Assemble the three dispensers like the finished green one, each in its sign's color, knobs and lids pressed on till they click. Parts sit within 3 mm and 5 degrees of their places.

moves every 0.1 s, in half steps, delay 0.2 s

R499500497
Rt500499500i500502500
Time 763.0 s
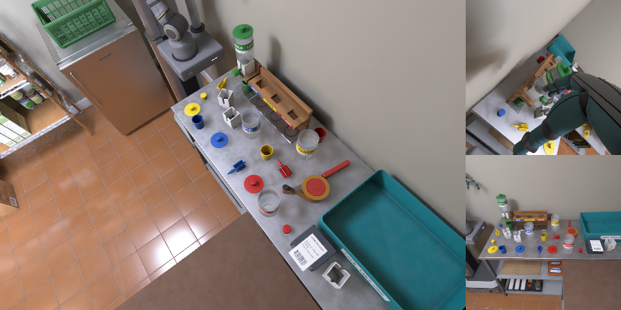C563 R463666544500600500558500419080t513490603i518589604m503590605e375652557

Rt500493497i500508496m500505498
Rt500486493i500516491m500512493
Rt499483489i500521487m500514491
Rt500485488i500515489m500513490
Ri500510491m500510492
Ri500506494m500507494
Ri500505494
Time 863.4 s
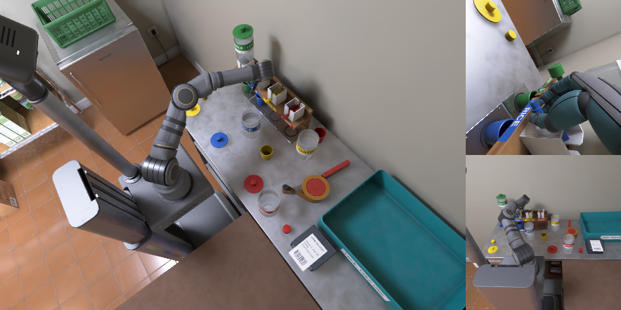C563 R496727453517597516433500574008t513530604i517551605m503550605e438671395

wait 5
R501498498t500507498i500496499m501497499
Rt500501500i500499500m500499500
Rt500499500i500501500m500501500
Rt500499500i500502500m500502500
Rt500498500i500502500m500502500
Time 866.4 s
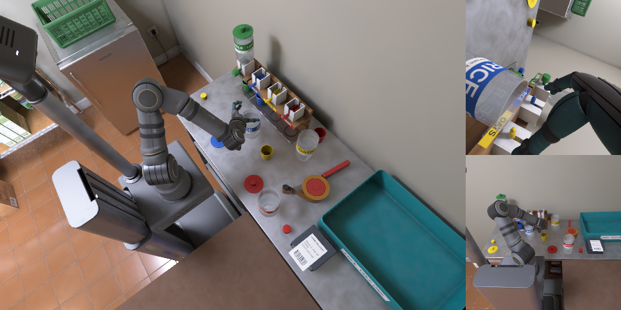C563 R490720410566547558434500575080t512484601i517592603m503595602e420644377

hold
hold
hold
R502502501
R502504501
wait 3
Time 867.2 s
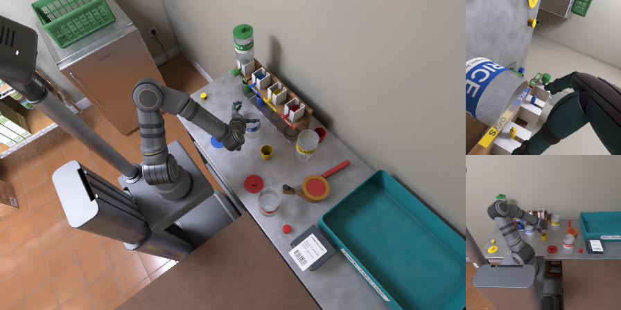C563 R490720410566547558434500575080t512484600i517592603m503595602e420645378

R503528499
R502556501500498500500
R503576499
R502576501
R501568498e536550538
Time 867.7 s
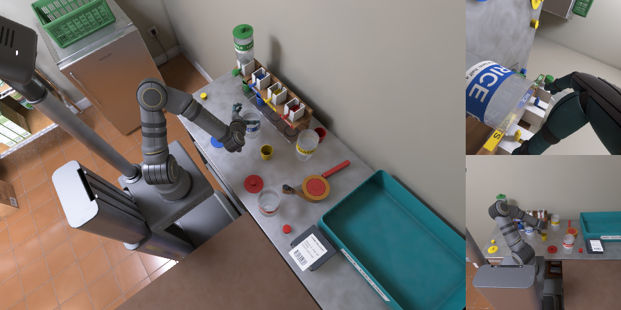C563 R491725410566547559434500575080t512484600i517592603m503595602e423647380

R501560498e530546533
R501554498e526542528
R500548500
R500532500
R500516500
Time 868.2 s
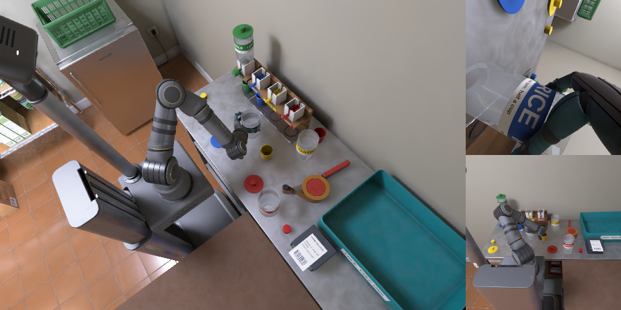C563 R491740410566547559433500575080t512484600i517592603m503595602e432658389

R501504498
R501500498t500503502i500496502m500497502
Rt500505503i500493503m500495503
Rt500506503m500495503
Rt500507502i500495501m500494501
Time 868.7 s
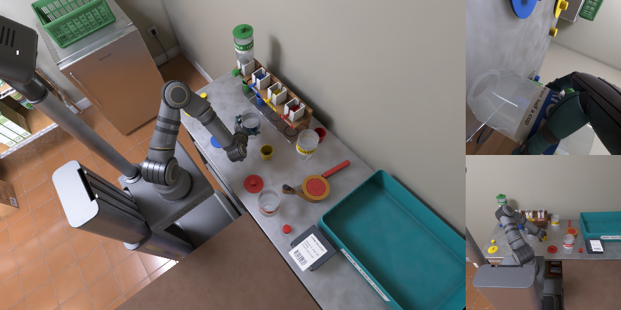C563 R491744410566547559433500575080t512484601i517591603m503595603e434661390

Rt500506502i500501500m500494501
Rt501501500m500495500
Rm500495500
Rm500496500
Rm500495500
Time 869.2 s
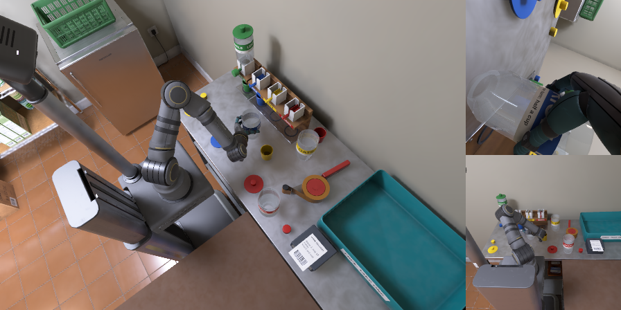C563 R491744410566547559434500575080t512490603i517586605m503586606e434661390

Rt499504502i500499500m500499500
Rt499511503i500496501m500498500
Rt500517504i500492502m500496500
R502494501t501519504i500492502m500495500
R502466505t501519503i500490502m500493500
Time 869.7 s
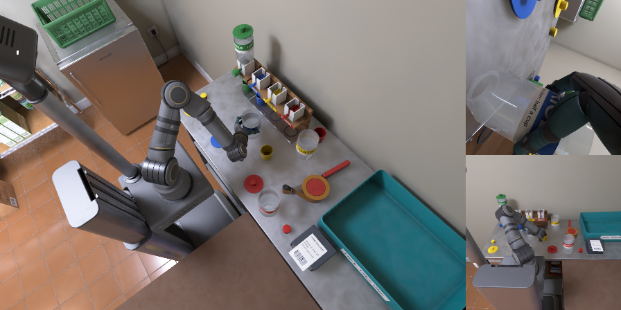C563 R491744410566547559433500575080t513491604i517584606m503583605e434661390

R502434513500498500500
R501406528500496500500t499517503m500492500e444434460
R500394541500494500500e437434452
R502388551500494500500e438438447
R502388554500494500500e445446442
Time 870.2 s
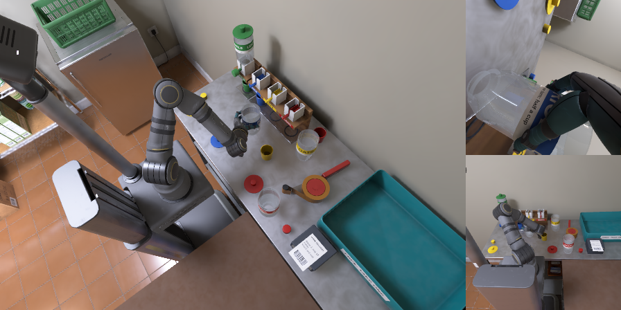C563 R491735413565547559433500574077t514494605i518584606m503583605e428654386

R502388554502494501500e453454444
R502390554502494501500e462464449
R502390554503494499500e469472458
R505392557501494498500
R511398563500494500500
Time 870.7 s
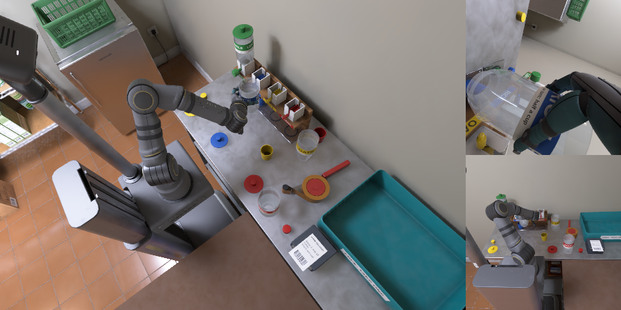C563 R491709425562547563429500570077t514493604i518584606m503583605e416642374

R520408572500494500500
R533436585503492499500
R549468593503492499500
R561502597503492499500e561564579
R562524591502494501500
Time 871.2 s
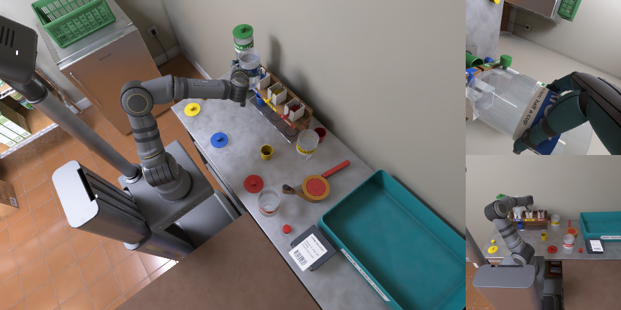C563 R493687441559547566426500567077t514493604i518584606m503583605e415641373

R544526561
hold
hold
hold
Rt499516503
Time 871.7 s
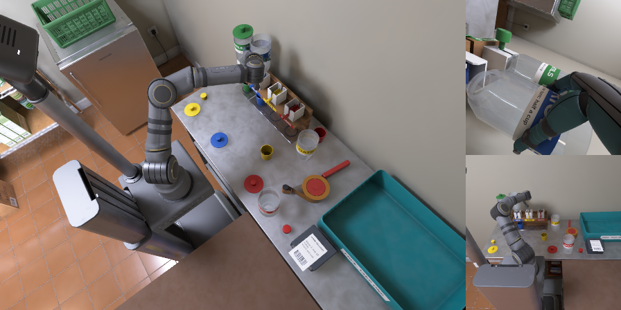C563 R504690459556547568423499563077t514493604i518584606m503583605e426653386

hold
hold
R502498496
hold
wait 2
R499506497499498497500
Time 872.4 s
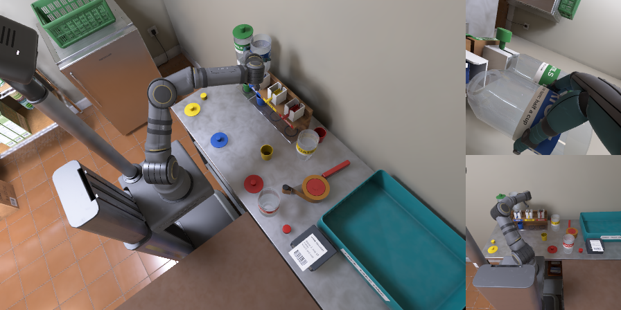C563 R504690458556547568423499564078t514493604i518584606m503583605e426653385

R498512499497498496500
R498516499
R498516499t498515503i499490502
R501518498
R501520498
R502518496
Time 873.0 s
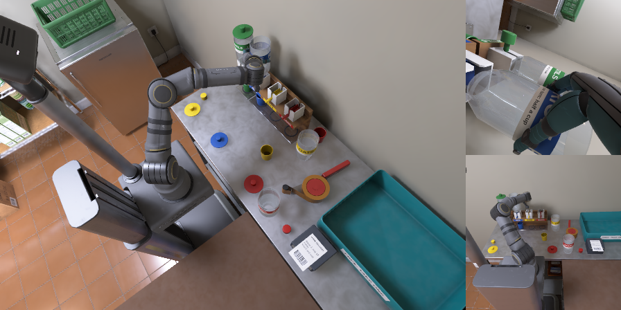C563 R504692458556547568422501563078t514493604i518584606m503583605e426653386

R501516498
hold
hold
hold
R501500498t499511502i500492501m501493500
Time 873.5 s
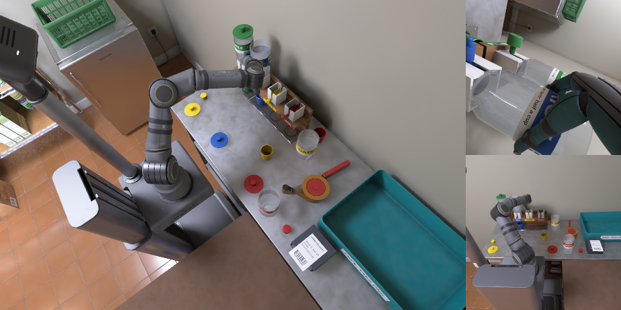C563 R504696458556547568422501563078t513493604i517584606m503583605e426654387

Rt500504501i500497501m500498500
Rt500499500i500501500m500501500
Ri500502500m500502500
Rt500499499i500502499m500502500
Rt500498499i500502499m500503500
Rt500495498i500506497m500507499
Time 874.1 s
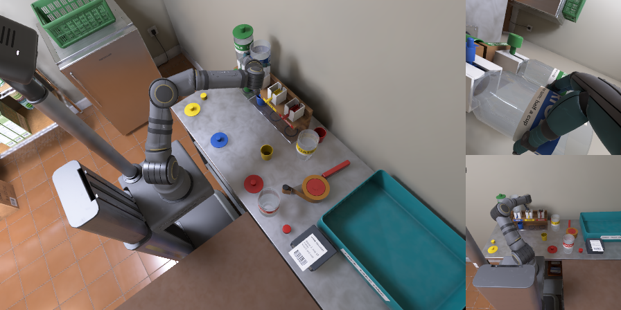C563 R504697458556547568422501563080t513491604i517585606m503584605e427654387

Rm500507498
hold
Rt499499499
R498496495i500501500
R486486481
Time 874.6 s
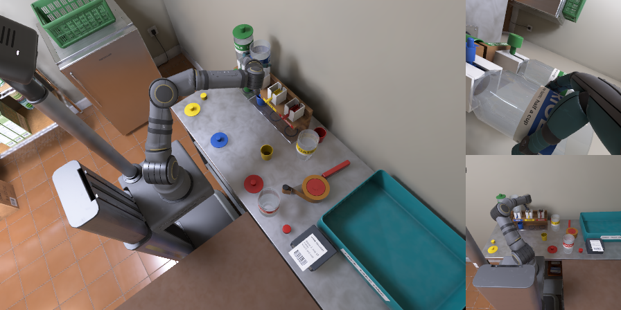C563 R504697458556547568422501563080t513487602i517591603m503592604e426654387

R473476462502502501500
R466476442505506507500e463458464
R468486430510510519500t500502502i500498502m500499502
R480510428516518534500t500508503i500492503m500493502
R495530431522522544500t500506502i500496502m500497501
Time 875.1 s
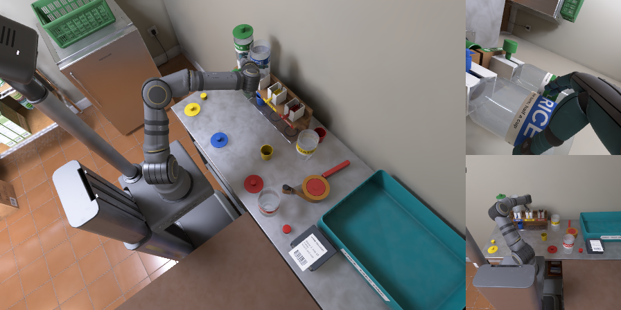C563 R500693452557546568423500564080t512487602i517592603m503592603e422649383

R503542436525526550500t500505502i500497501
R507546438524526552500t500498500i500501500m500498500
R509548439524528552500t500501500i500497500m500494500
R509548439524528552500t500504500
R509548439525528550500i500497500m500495501e530512507
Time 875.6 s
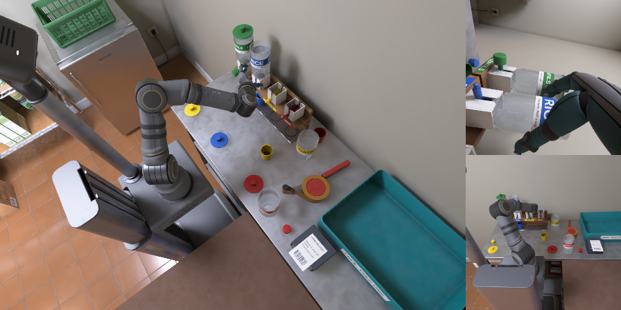C563 R497700437552553567441465573080t512493604i517586605m503589605e423644376

R509548439525526550500
R510550440525526550500m500499500
R510550440524528552500t500500501i500498500m500499499
R509550439524528552500t500506501i500493501m500496500
R509548439525528550500t500501500i501500500m500499500
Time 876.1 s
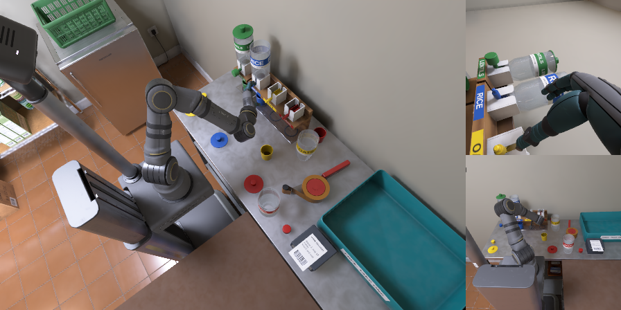C563 R499711423543560568479434572071t512498605i517582606m503582606e430646377

R509548439525526550500t500507500i500498500m500498500
R509548439525526550500t500496499i500504499m500502500
R509550439524528552500t500496499
R509550439524528552500e546530500
R509550439525528550500e545532497
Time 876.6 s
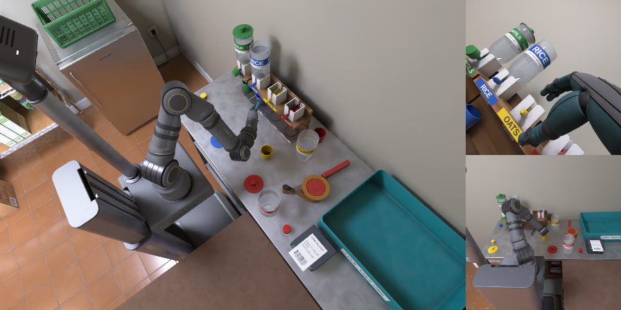C563 R500723409533561572524421557065t512501606i517579606m503579605e441651377

R509550439525528550500
R507550438525528550500
R507550438525526550500
R509550439525526550500
R509550439524528552500
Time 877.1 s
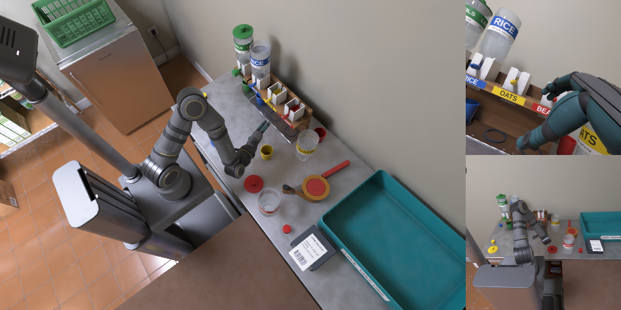C563 R502734395525558577565431531072t512497605i517582605m503581605e451657375

R507550438524528552500
R507550438524528552500
R507550438525528550500e535528474
R506552439525526550500
R506552439525526550500
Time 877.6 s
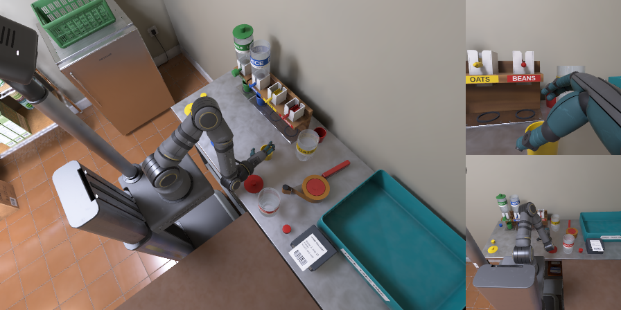C563 R503746380520551584592460502072t512497605i517582605m503581605e461663369

R507548442523526549500
R506532460516518534500
hold
hold
hold
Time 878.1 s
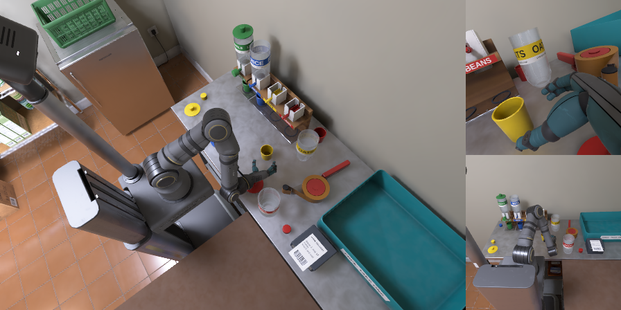C563 R504757368519542589598499479072t512497605i517582605m503581605e468669362

hold
hold
hold
R499500502
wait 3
R507502524
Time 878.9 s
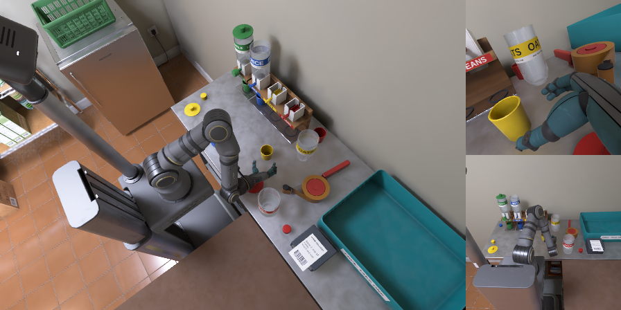C563 R504757367519542589598500479072t512497605i517582605m503581605e469669362

R513504546
R514506558
R512506552497502501500
R511506547
R511506543
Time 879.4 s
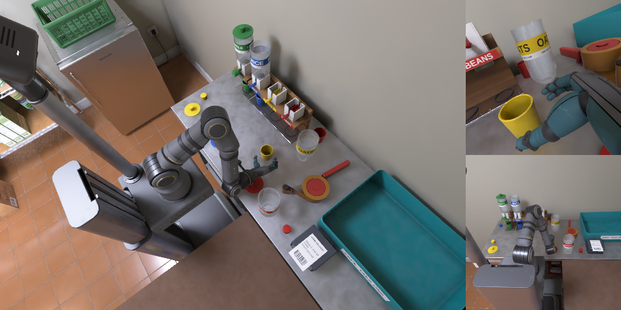C563 R506758375519542589598500479072t512497605i517582605m503581605e467668364

R507504529
hold
hold
Rt500502500i500497500m500497500
Rt500504500i500495500m500495500
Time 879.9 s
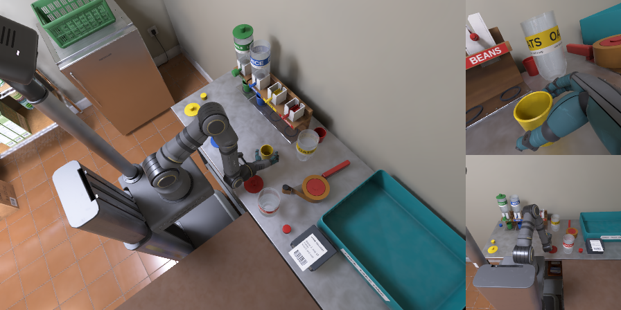C563 R508759382520543588598500478072t512497605i517581605m503581605e465667367

Rt500504500i500495500
Rt500504500i500495500m500495500
Rt500504500i500495500m500495500
Rt500504500i500495500m500495500
Rt500504500i500495500m500495500
Rt500504500i500495500m500495500
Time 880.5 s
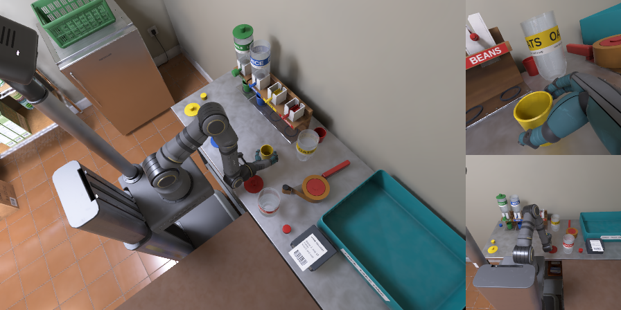C563 R508759382520543588598500478058t513503605i517573605m503573605e465667367

Ri500495500m500495500
Rt500504500i500495500m500495500
Rt500499500i501500500m500499500
Rt500506500i500497500m500499500
Rt501512499i500494499m500498499
Rt501515499i500492499m500496499
R502496501i500492499e496500507
R500478512500502500500t501514499i500490499m500494499
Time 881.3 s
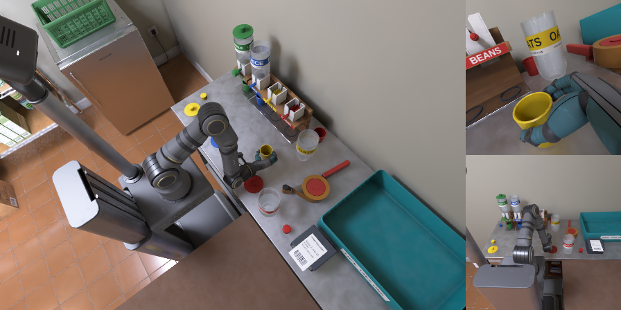C563 R508759382520543588598500478049t513506605i518568605m503568605e465667367

R499460527500506500500
R498460558501512498500
R495474584503516499500
R493486604502518501500
R493490608500520500500
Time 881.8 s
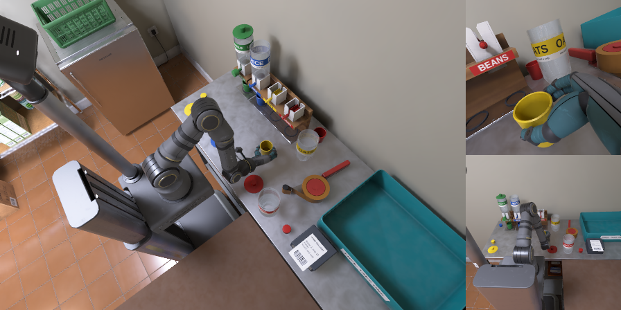C563 R508754387523543587597500474047t513507605i518567605m503567605e460661369

R495488609500522500500
R494490606500522500500e454496543
R494490606500522500500
R492492601500520500500
R496494569500514500500
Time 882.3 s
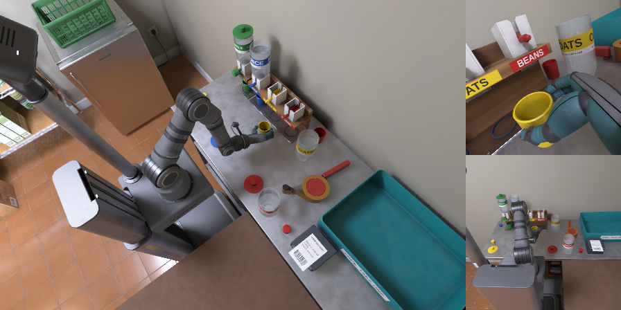C563 R507751411537542583591500459047t513507605i518567605m503567605e450657377

R499496531
hold
hold
hold
hold
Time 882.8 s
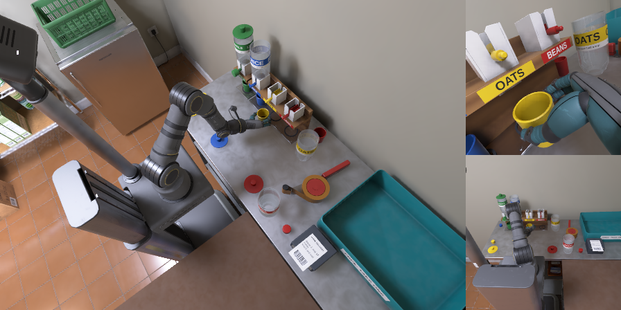C563 R506750425545542579587500451047t513507605i518567605m503567605e445658382

hold
R502500496
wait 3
R525508514499500502500
R547516531
R562520541499500502500
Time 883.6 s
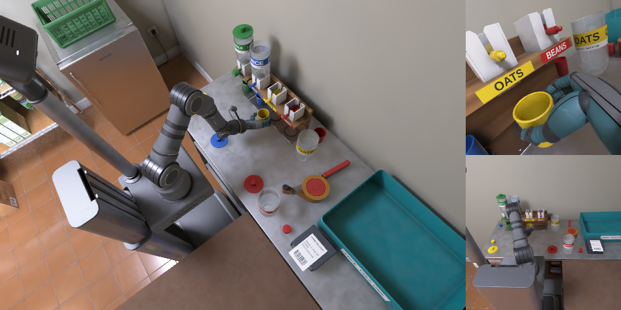C563 R506750425545542579587500451047t513507605i518567605m503567605e445658382

R560520540
R555516537
R549514531
R531514519
R514514508
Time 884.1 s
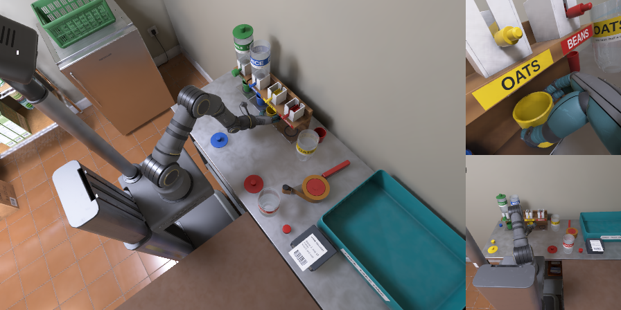C563 R518754433544543579587500451047t513507605i518567605m503567605e449666385

R504514502
R501512498
R501508498
hold
hold
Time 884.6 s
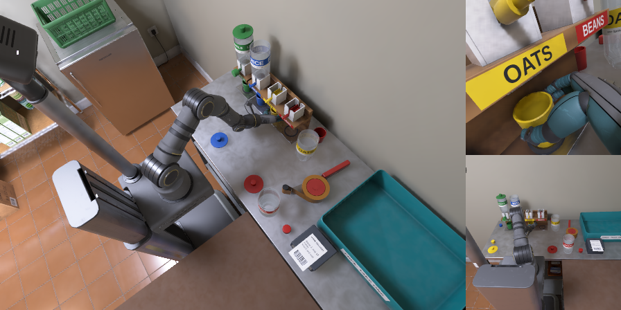C563 R522757436544543579587500451047t513507605i518567605m503567605e451670386

hold
hold
R500500500
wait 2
Rt500507500i499495500m500497500
Rt500499500i500499500m500499500
Ri500501500m500501500
Rt500499500i500502500m500502500
R500500500t500499500i500503500m500503500
Rt500498500i500503500m500503500
Rt500493500i500509500m500509500
Rt500495500
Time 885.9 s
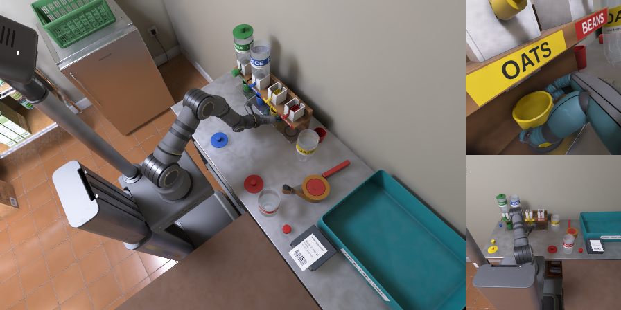C563 R522758436544543579587500451053t513505605i518570605m503570605e452671386

Rt500497500
R501500498m500503500
R493494487
R483484468
R474472447500502500500t500494500i500506500m500506500
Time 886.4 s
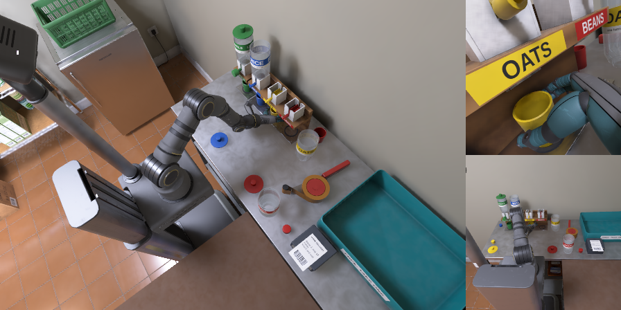C563 R522758436544543579587500451066t513500605i518578605m503578605e452671386

R470466431500504500500t500489498i500512498m500512499
R474468415499510502500t500486496i500515496m500515497
R481472398499518502500t500489496
R488476384499526502500t500494497
R493478380499530502500
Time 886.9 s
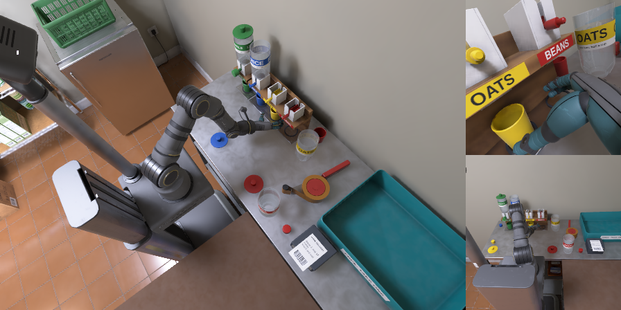C563 R516752421547544577585501447080t513488603i518591603m503591604e449662382

R503476378497534501500
R516476379497534501500t501499500e492470473
R534474384497534501500
R553474392499534502500t499500500
R568474401499534502500t499500500
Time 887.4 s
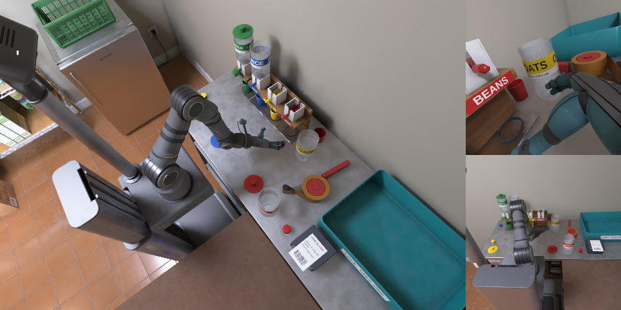C563 R517746393564545562570500428080t513484601i518595602m503595603e448653374

R578474408499534502500
R566478427499528502500
R538486459
hold
hold
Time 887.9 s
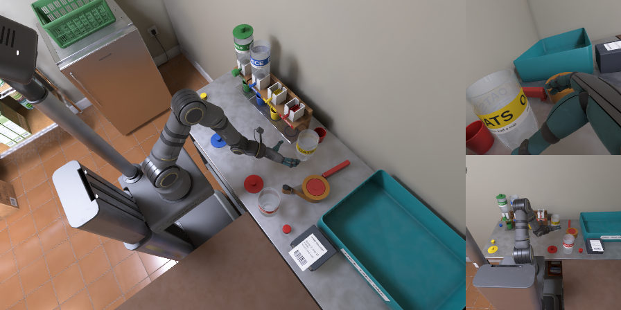C563 R532741372576547545550501414080t513484601i518595601m503595603e450650368

hold
hold
hold
R502500501
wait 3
R525504514497500501500
R547510526
R561514534
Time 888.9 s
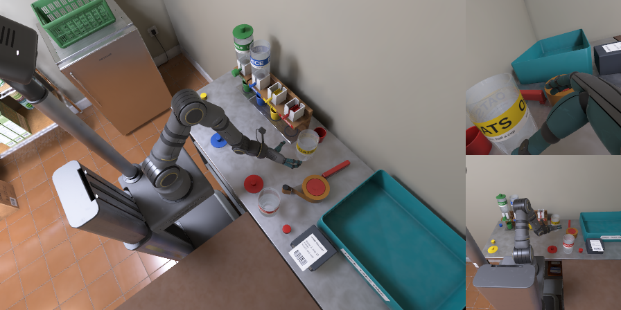C563 R533741371577547544549501413080t513484601i518595601m503595603e450650368

R558512532
R551510528
R544508524
R528506515
R512502507
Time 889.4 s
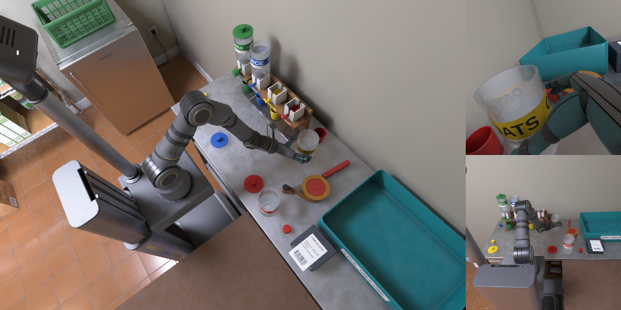C563 R544743378577548543549500413080t513484601i518595601m503595603e455657371

hold
Rt500504502i500495503m500497502
Rt500507503i500493503m500495502
Rt500507503i500493503m500495502
Rt500506502i500495502m500495501
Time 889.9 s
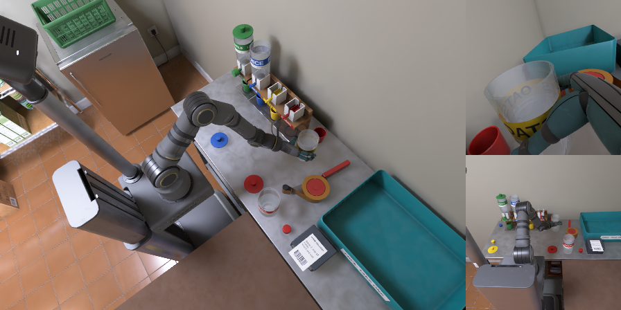C563 R548744380577547543549500413080t513484601i518594602m503594603e456659372

Rt500504502m500496501
Rt500499499i500502499m500496500
Rm500494500
hold
Rt500502501m500494500
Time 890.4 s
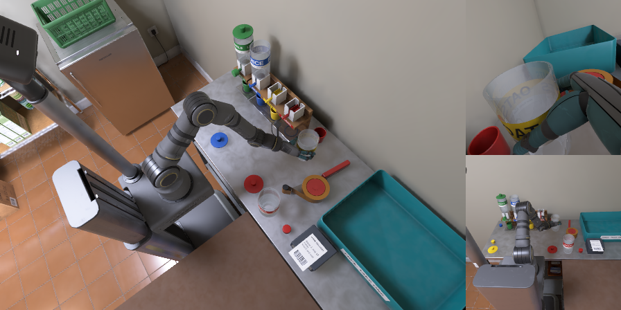C563 R548744380577547543549500413080t513489603i518589604m503587605e456659372

Rt500506503i500498501m500499501
Rt500512504i500494502m500498500
Rt500517504i500491502m500496500
R501494498t500519504i499488503m500493500
R497464501500498500500t500516503m500492500
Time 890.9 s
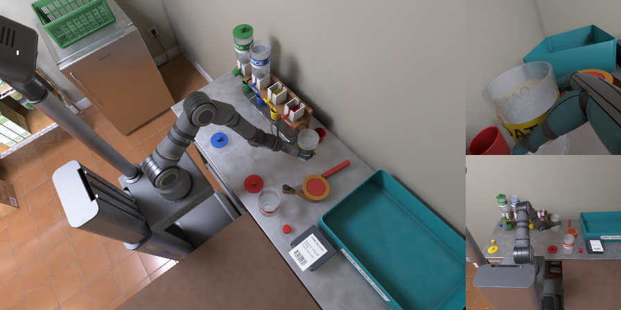C563 R548744380577547543549500413080t513491604i518587605m503583605e456659372

R492426502500494500500t500517503i500489502m500490500
R479396505500486500500i500488502
R471382507500478500500t501518503m501491500
R465378510500474500500
R464376512500472500500
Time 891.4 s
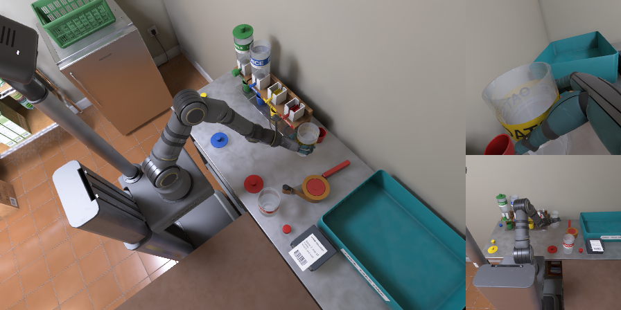C563 R545730381574548547554500416077t512492604i518583606m503582605e451651368

R464376512500472500500
R464378516503472499500
R463384530503470499500
R463392546500468500500
R465412572500468500500
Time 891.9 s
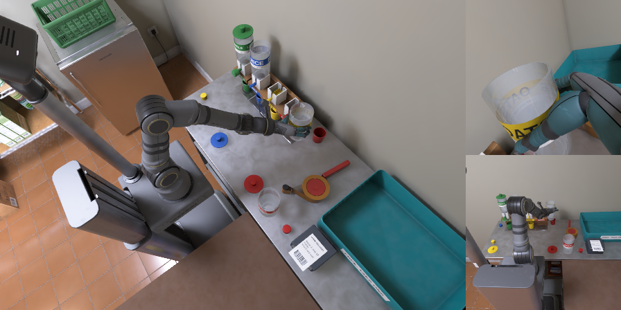C563 R536702385562547563571500430077t512493604i518583606m503582605e432636352

R467436594500466500500
R469466611500468500500
R473488620500470500500
R477504624502472501500
R479510625502472501500
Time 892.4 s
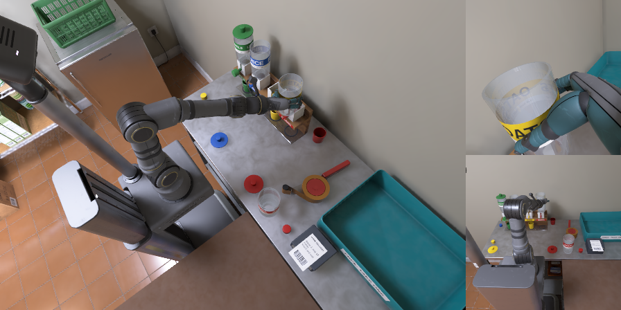C563 R528687404544547576587500450077t512493604i518583606m503582605e422633344

R479512625500472500500
R479512616501474498500t501516503i500491502m500490500
R486508579
hold
R499498506502498501500
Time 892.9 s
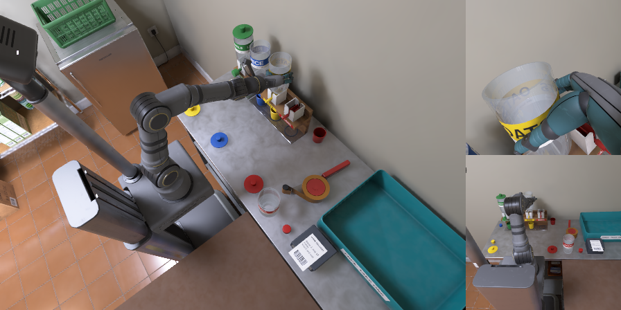C563 R522689433526547584595500470077t512493604i518584606m503582605e429635354

hold
hold
hold
hold
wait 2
R502498496
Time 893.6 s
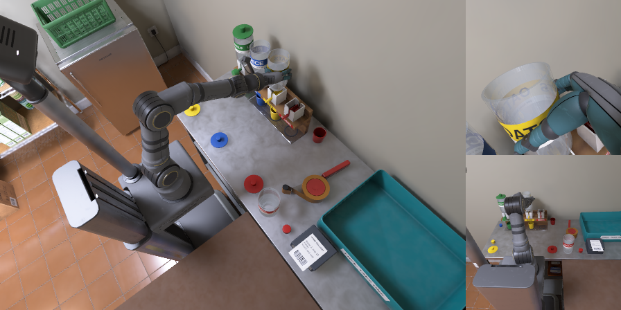C563 R521689435525547585596501472078t512492604i518584606m503581605e430636356

hold
hold
hold
R503506499502500496500
R503514499505500496500
R503518499
